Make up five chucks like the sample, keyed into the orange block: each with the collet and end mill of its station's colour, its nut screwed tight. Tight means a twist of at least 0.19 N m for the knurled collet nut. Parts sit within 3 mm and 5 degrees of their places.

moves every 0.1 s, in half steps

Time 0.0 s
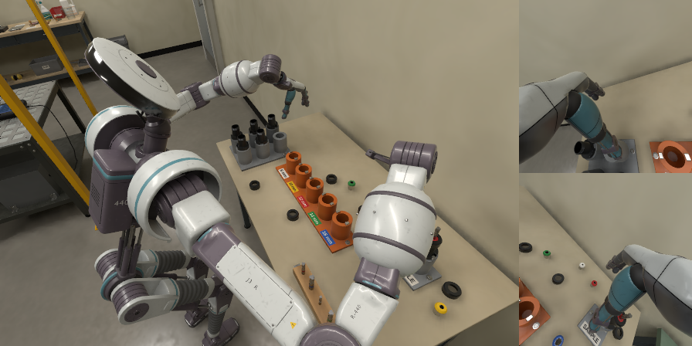C543 R593664391500600500575500566119t521486652i530630654m506630655e517651283 L525666532500600500425500433119t522514652i530370654m506370654e407652559

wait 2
Ri501500500m501500500
Ri503500500m502500500
Rm503500500
Ri502501500
hold
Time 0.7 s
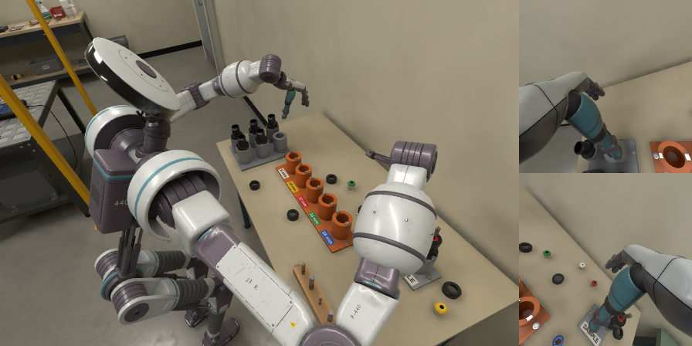C543 R593664391500600500575500566119t521486652i533630653m509630655e517651283 L525666532500600500425500433119t522514652i530370654m506370654e407652559

Ri501500500
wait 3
Re503520508
Re504532512
Re504534513
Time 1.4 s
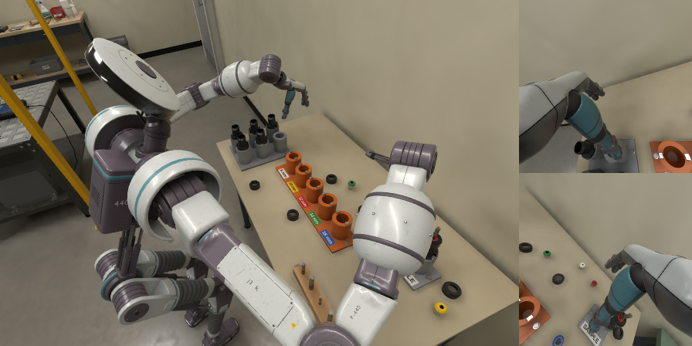C543 R593664391500600501575499566119t521486652i534630654m509630655e518655284 L525666532500600500425500433119t522514652i530370654m506370654e407652559

Re505536515
Re508540521
Re508540523
Re506540521
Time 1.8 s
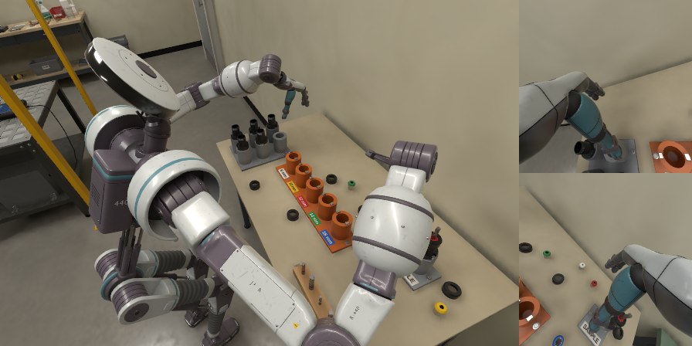C543 R593664391500600501575499566119t521486652i534630654m509630655e519663288 L525666532500600500425500433119t522514652i530370654m506370654e407652559

Re506542525
R500502500e507544527
Re507542529
R493500507t500502501i500494501m500497500 L491498506
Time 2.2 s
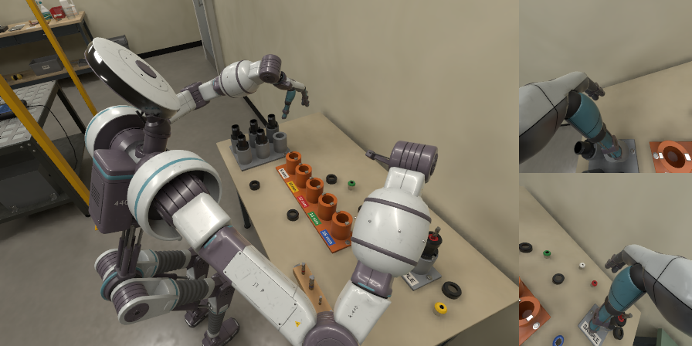C543 R593664391500600501575499566119t521486652i534630654m509630655e520672294 L525666532500600500425500433119t522514652i530370654m506370654e407652559

R477500530t500506501i500491501m500494500 L469492519
R456502554500498500500t500509501i500489500m500491500 L441488534
R440504575t500511501i500490500m500490500 L417484548
R429504587500496500500t500511501i500490500m500489500 L406482556e399490527
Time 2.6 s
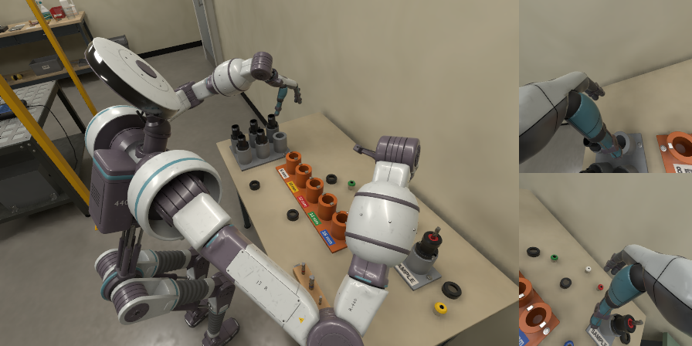C543 R586665401500600501574499567104t521494653i534616654m509621654e522671296 L514664538500600500425500433119t522514652i530370654m506370654e396652563

R428504589i500490500m500489500 L402480559
R430504589500496500500i500490500m500489500 L404478559
R432506589t500501498i500490500m500489500e536514557 L404480557
R430506591502496502500t500505499i500495500m500489500e537532577 L404480559
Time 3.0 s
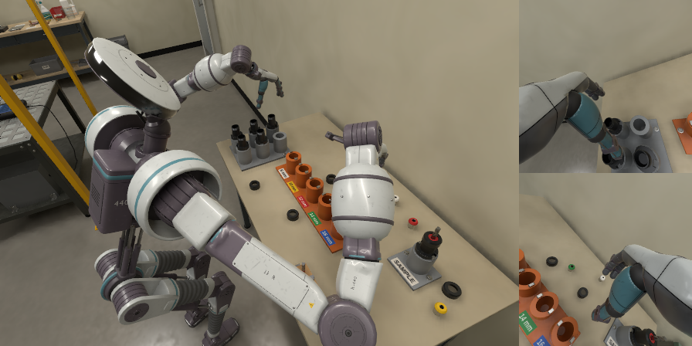C543 R571666419501600500573499569082t521503654i534604655m509606654e529669304 L494659550501600500425501433119t522514652i530370654m506370654e373650567

R428506591t500508499i500496500m500495500e537538587 L404480559
R430506589500496502500t500510500m500496500e536538593 L404480559
R430506589t500501500i500499500m500499500 L404480557
R430506589500496500500t500509500i500494500m500494499 L404480557
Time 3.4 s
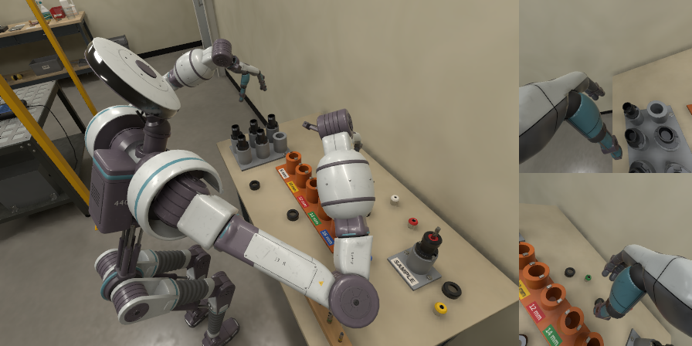C543 R558667436500600500571500570068t522512653i534600655m509600655e537677324 L476656561500600500425501434119t522514652i530370654m506370654e350647566

R428506591t500502500i500499500m500499500e534504592 L404480557
R428506591500496500500t500505500e536480581 L404480559
R430504589e534472581 L404478559
R429504587500496502500e530470584 L404478557
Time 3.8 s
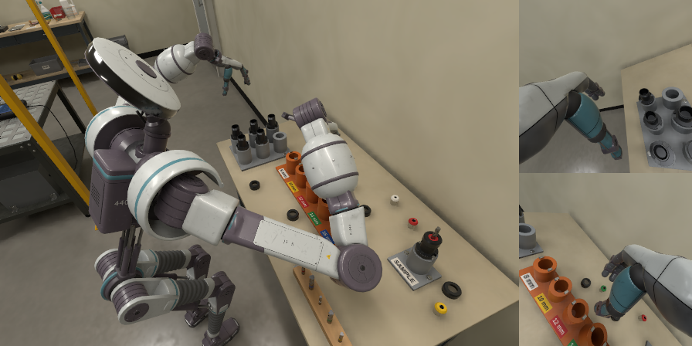C543 R541669457501600500570500572062t522516653i534599655m509598654e544675343 L453651574500600500425500434119t522514652i530370654m506370654e328642562

R430504589e526480593 L404480557
R430506589502496502500e522476596 L404480557
R428506589502496500500e520470596 L404480559
R430504589500496500500e516462597 L402480559
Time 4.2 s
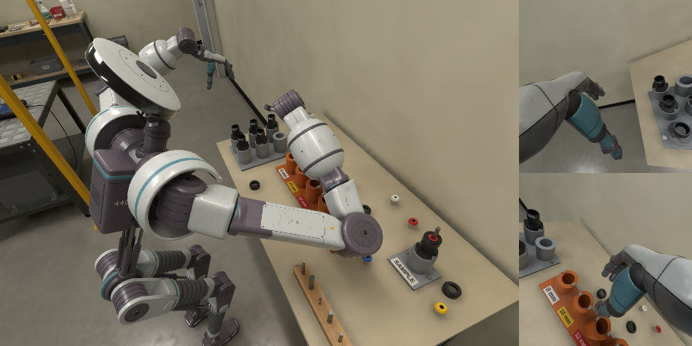C543 R526670476500600500568500573061t522517653i534599655m509599655e549669363 L433647586500600500425500434119t522514652i530370654m506370654e308635554

R430504589e511466600 L402480557
R430504589502496502500e505464601 L402484559
R430506589e497476604 L404490559
R430504589502496500500e495468600 L410500554
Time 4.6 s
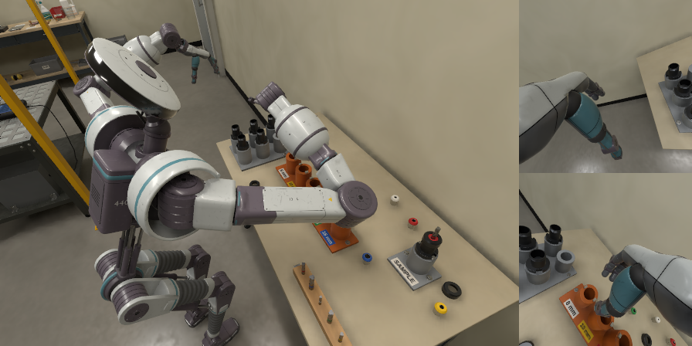C543 R511671495500600500566500575061t522517653i534599655m509599655e551662385 L413643598500600500425500434119t522514652i530370654m506370654e293628543

R430506589e487466604 L424516545
R430504589500496500500e479478605 L446524531
R430508589e469498607 L474520516
R432512589502496502500e462504602 L495510505
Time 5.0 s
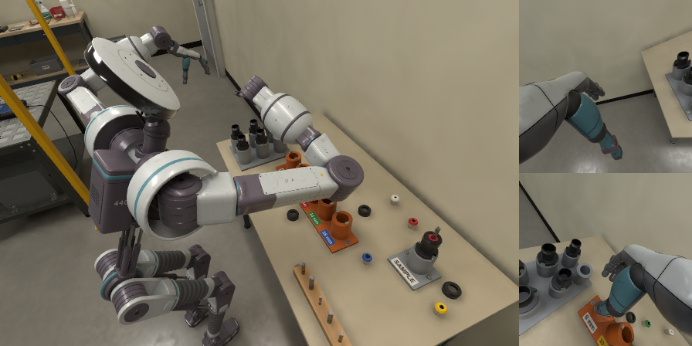C543 R496672513500600499564501576061t522517653i534599655m509599655e546658407 L401647605500600500425500434119t522514652i530370654m506370654e285623536

R431518587e457508596 L502504500
R436522580502496500500e459508584
R446532564e464512563
R465536544502498500500
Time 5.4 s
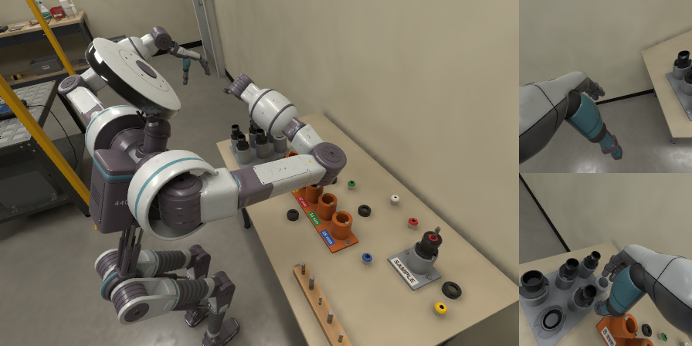C543 R483677530500600499563501578061t522517653i534599655m509599655e538659425 L401647605500600500425500434119t522514652i530370654m506370654e285623536

R485526521
R499514504
R502504498
L500500500
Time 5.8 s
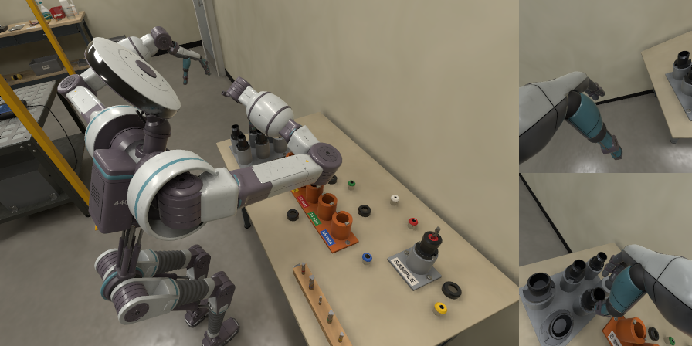C543 R481681533500600500562500578061t522517653i534599655m509599655e536661427 L401647605500600500425500434119t522514652i530370654m506370654e285623536

hold
hold
hold
R502522498i500499500m500499500
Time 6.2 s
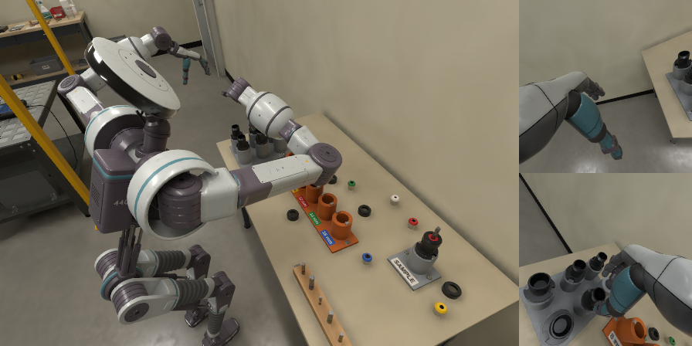C543 R481681533500600500562500578061t522517653i534599655m509599655e536661427 L401647605500600500425500434119t522514652i530370654m506370654e285623536

R503542495500500498500t500504500i500495500m500495500
R503556495
R502554500t500505500i500495500m500495500e502524486
R500556500t500504500i500497500e500524486
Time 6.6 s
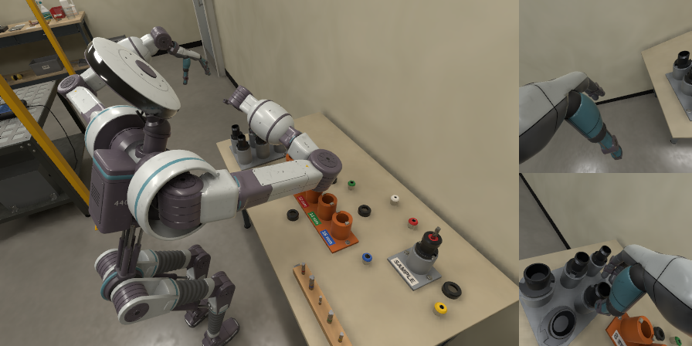C543 R482691532500600500562500578053t522521653i534594655m509594654e536666424 L401647605500600500425500434119t522514652i530370654m506370654e285623536

R500546500t500501500i500499500m500499500e498522488
R498530500t500508499i500495499m500496499
R500514500t500502500i500499500m500499500
R500504500t500504500i500498500m500498500
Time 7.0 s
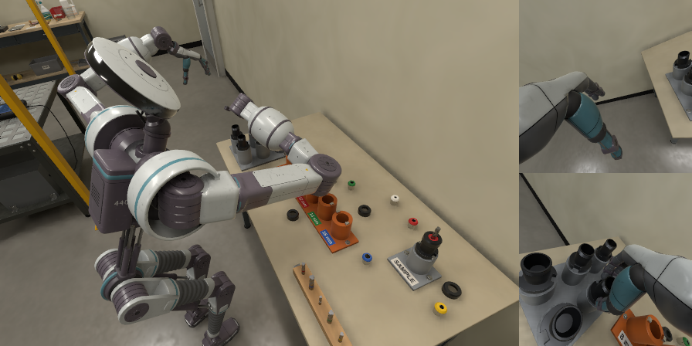C543 R482698532501600500562500578043t522526653i534590654m509590654e536670423 L401647605500600500425500434119t522514652i530370654m506370654e285623536

Rt499498500i500502500m500502500
Ri500501500
hold
Rt500501500i500499500m500499500
Rt500505500i500496500m500496500
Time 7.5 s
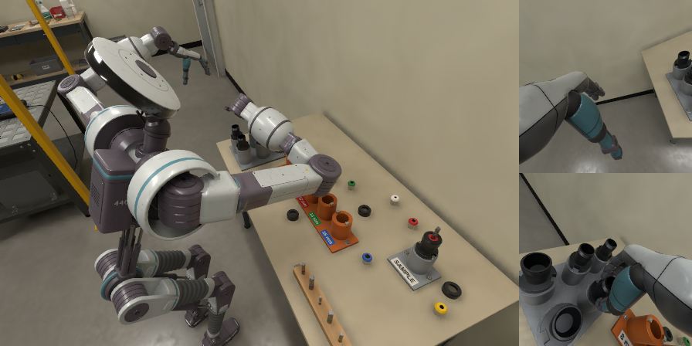C543 R482698532501600500562500578045t521525653i534591654m509591654e536670423 L401647605500600500425500434119t522514652i530370654m506370654e285623536

hold
Rt500504500i500496500m500496500
Rt500499500i500496500m500496500
Rt500498500i500496500m500496500
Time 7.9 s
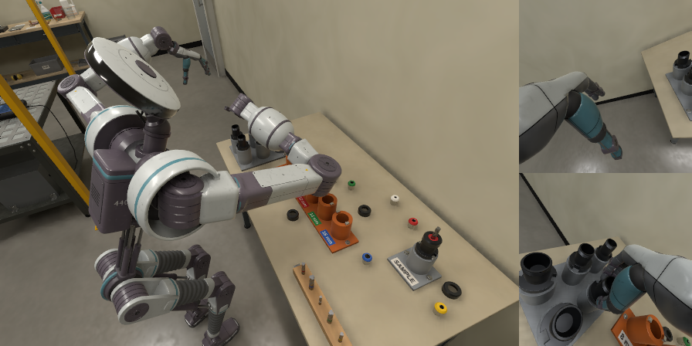C543 R482698532501600500562500578037t521528653i534585654m509586654e536670423 L401647605500600500425500434119t522514652i530370654m506370654e285623536

Ri500496500m500496500
Ri500496500m500496500
Ri500496500m500496500
Rt500503500i500499500m501500500
Rt501513498i499496499m500496498
Rt502523494i499491497m500491496
Rt503530491i498486495m499486494
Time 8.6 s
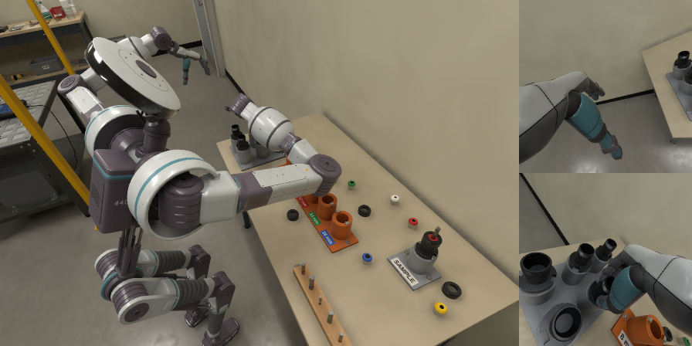C543 R482698532501600500562500578030t521531653i534581654m509582654e536670423 L401647605500600500425500434119t522514652i530370654m506370654e285623536

R500498500
Rt503529492i498484496m499485495
Rt502526493i498486497m500487496
R500496500t502520495i499489497m500490497
hold
R500496500t502524494i498488496m499489496
R500494500t502527492i498487496m499487495
R500492500t502530491i497485496m499486495
R500488500
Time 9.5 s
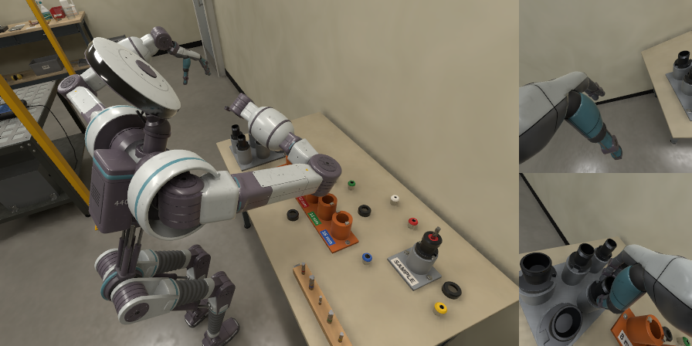C543 R482698532501600500562500578030t521531653i534581655m508581654e536670423 L401647606500600500425500434119t522514652i530370654m506370654e285623536

R500482500i498485495
R498474500m500486494
R498466498
R498450498
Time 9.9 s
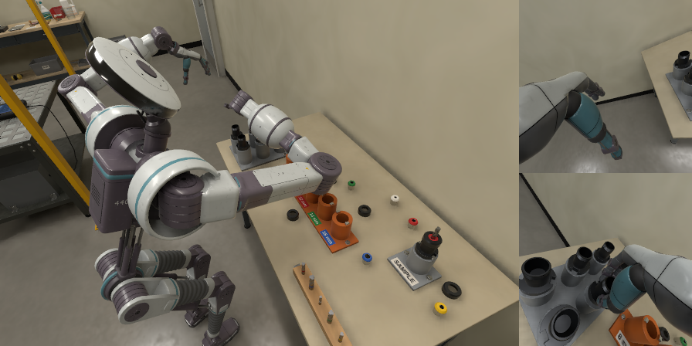C543 R482694532500600500562500578029t521531653i534581655m509581654e536669424 L401647606500600500425500434119t522514652i530370654m506370654e285623536

R500428500e507460515
R500414500e507454517
R500410498e505454517
R499410496500498500500e505452515
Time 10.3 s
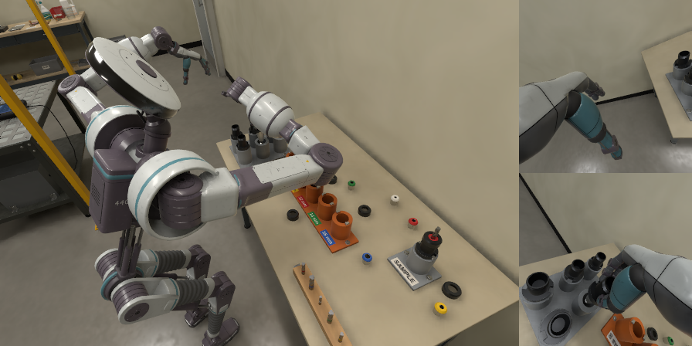C543 R482678532500600500562499578029t521531653i534580654m509581654e537661427 L401647606500600500425500434119t522514652i530370654m506370654e285623536

R506408489e518428501
R522412464500496500500e535418470
R538422435500496500500e550414435
R548444413500496500500e555428406
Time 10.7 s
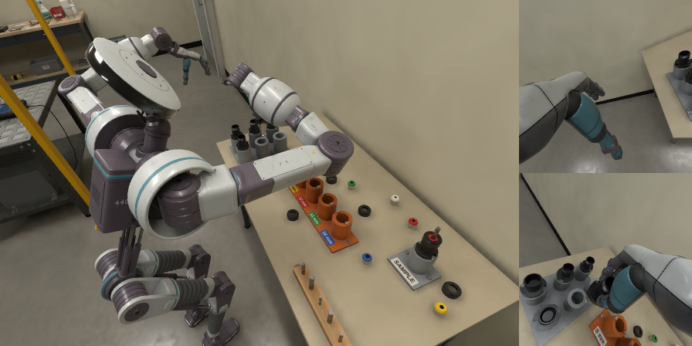C543 R487662523501600501560499580029t521531653i534580654m509581654e543646421 L401648606500600500425500434119t522514652i530370654m506370654e285623536

R555464404498496500500e551458392
R558480401498494502500e542490385
R558490401498494502500e536504378
R556496401498496500500e532506375
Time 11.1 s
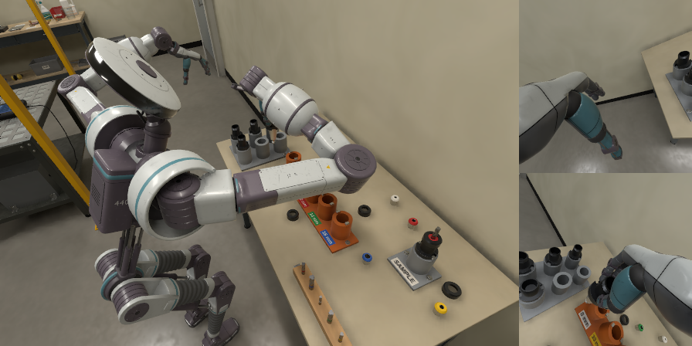C543 R499660503500600501557499582029t521531653i534580654m509581654e552642398 L401647606500600500425500434119t522514652i530370654m506370654e284623536

R556496401498496500500e523504374
R556496399498496500500e517506369
R556494399500496500500e508500365
R556496399498496500500e501498362
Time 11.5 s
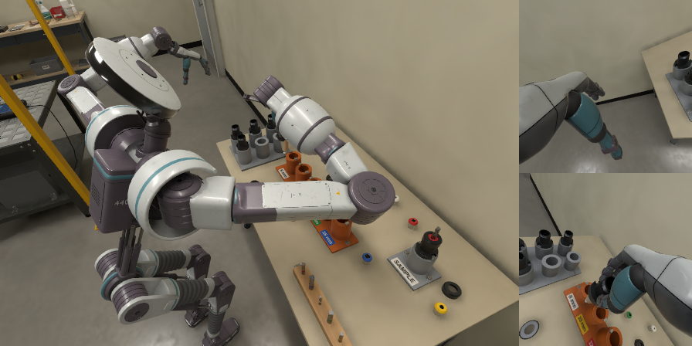C543 R510660482501600501554499584029t521531653i534580654m509581654e555643370 L401647605500600500425500434119t522514652i530370654m506370654e284623536

R556496401498496500500
R556498401498496500500e484510359
R556498401498496500500e474504360
R556496401498496500500e466492358
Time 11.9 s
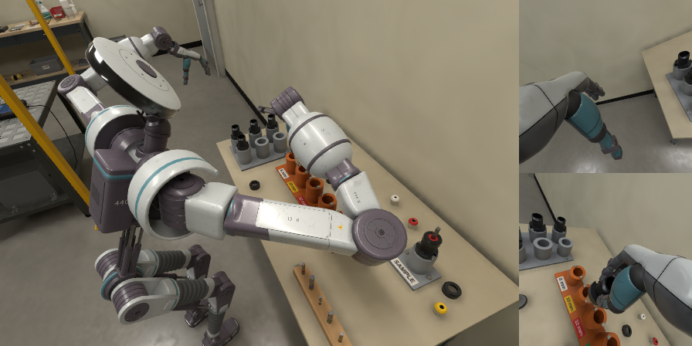C543 R522662461500600500551500586029t521531653i534580654m509581654e552644341 L401647606500600500425500434119t522514652i530370654m506370654e284623536

R554494402500496500500t504530491i497485495e456478357
R554494402500496500500e447474355
R554496402500496500500e437466367
R554496402498496500500
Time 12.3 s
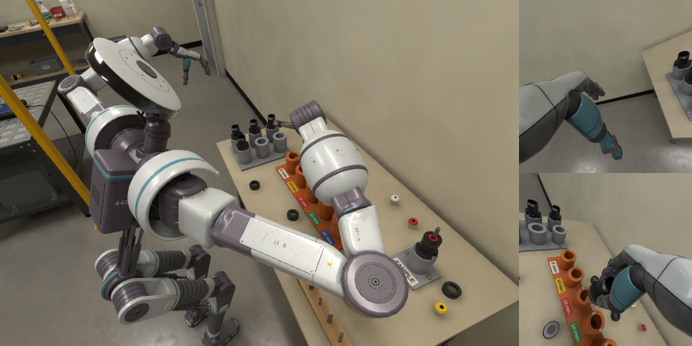C543 R534662441501600501549499587029t521531653i534580654m509581654e540639311 L401647605500600500425500434119t522514652i530370654m506370654e285623536

R554496402498496500500
R556496401500494500500
R556498401
R554504402500496500500
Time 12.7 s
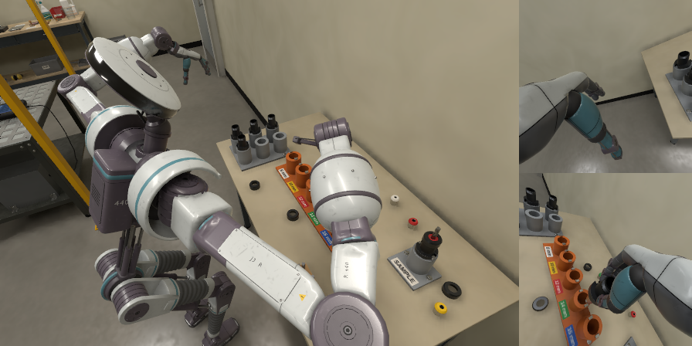C543 R546663420501600501545499589029t521531653i534580654m509581654e523630286 L401647605500600500425500434119t522514652i530370654m506370654e284623536

R551512406498496500500
R544522424500496500500e434466446
R531530444500496500500e451478462
R515520471e475488482
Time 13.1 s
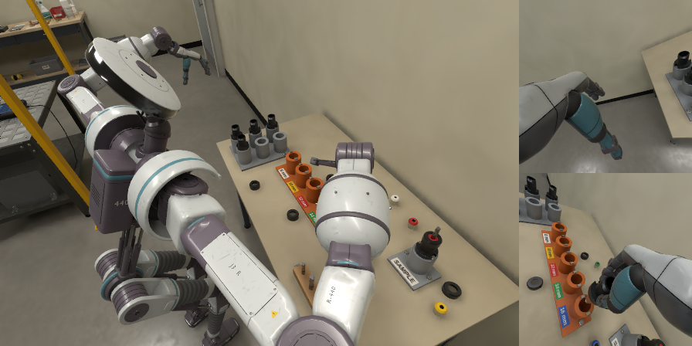C543 R554670405500600501542499591029t521531653i534580654m509581654e508622274 L401647605500600500425500434119t522514652i530370654m506370654e285623536

R504508489e493496497
hold
hold
hold
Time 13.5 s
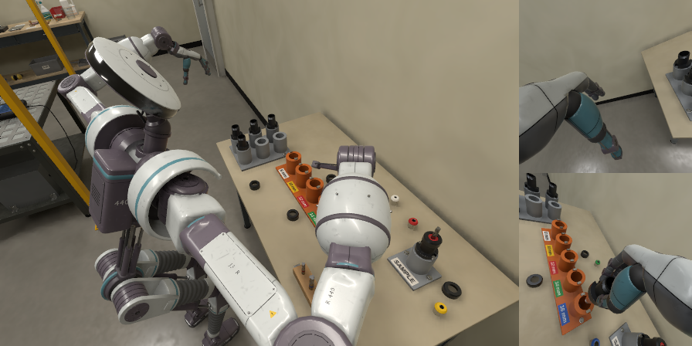C543 R554671405500600500543500591029t521531653i534580654m509581654e507621273 L401647605500600500425500434119t522514652i530370654m506370654e285623536

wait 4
R498490500
hold
hold
hold
R496514499500506502500
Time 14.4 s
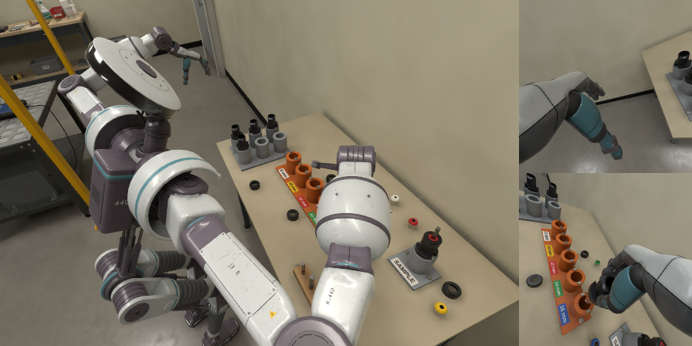C543 R554671405500600500543499590029t521531653i534580654m509581654e507621273 L401647605500600500425500434119t522514652i530370654m506370654e285623536

R495540497500512502500
R495566497500512500500
R498574498
R498568500
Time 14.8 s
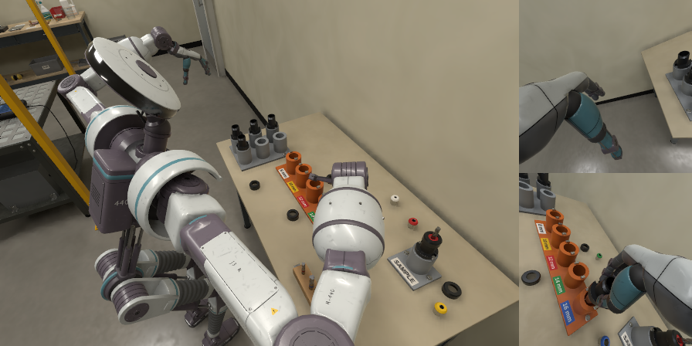C543 R554686405500600500549500587029t521531653i534581654m509581654e507621273 L401647605500600500425500434119t522514652i530370654m506370654e285623536

R498554500500500500500
R498542500
R498532500500498500500
R498516498500492500500
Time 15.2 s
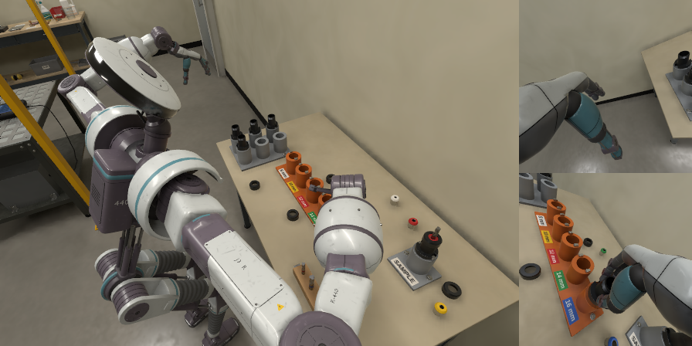C543 R554696405499600500548500588029t521531653i534580654m509581654e508621274 L401647605500600500425500434119t522514652i530370654m506370654e285623536

R498502498500486500500
R498498500500480500500
R498500500500478500500
R500500500500478500500
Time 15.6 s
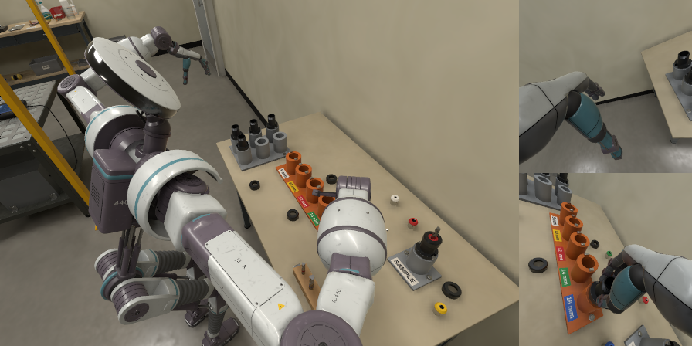C543 R554697405500600500535500594029t521531653i534581654m509581654e509621274 L401647605500600500425500434119t522514652i530370654m506370654e285623536

R500498500500480500500
R498496500500494500500
R498494500500510502500
R498496500500516502500
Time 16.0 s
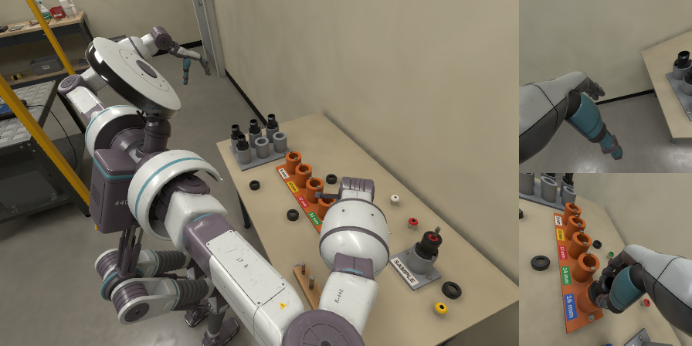C543 R554698405499600500534500594029t522531653i534581654m508581654e509622274 L401647605500600500425500434119t522514652i530370654m506370654e285623536

R498496500500516500500
Re498506498
hold
hold
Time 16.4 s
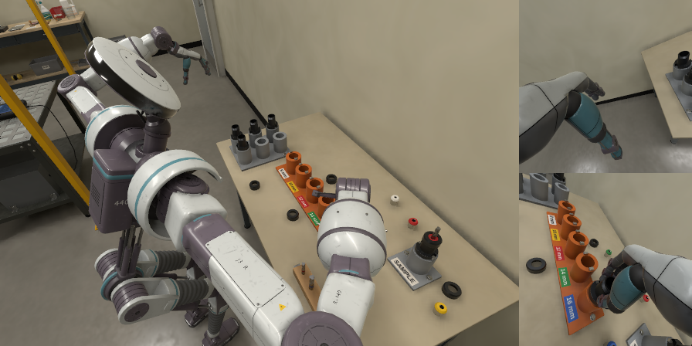C543 R554698405499600500539500592029t521531653i534581654m509581654e509622274 L401647605500600500425500434119t522514652i530370654m506370654e285623536

hold
R498500500t503523494i498488497m500490497
Rt501508498i499496499m500496499
R498498498t500499500i500501500m500501500
R498492498
R498468500i500501500m500501500
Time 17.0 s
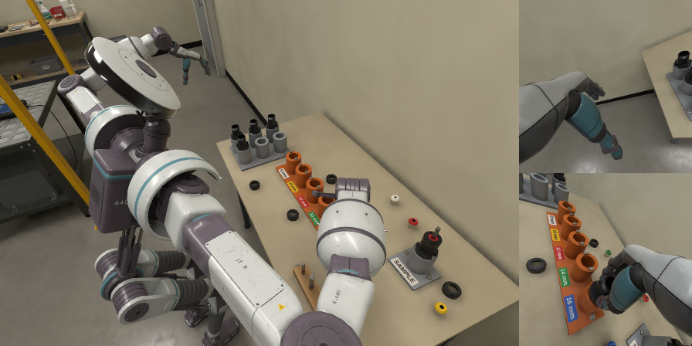C543 R554697405500600501539500592033t520529653i534582655m508584655e508622274 L401647605500600500425500434119t522514652i530370654m506370654e285623536

R498440500t500499500
R495416505500494500500t500497500i500503500m500502500
R488406514500484500500t501494500i500507500m500506500
R470416540500472500500t501493500i500510500m500510500
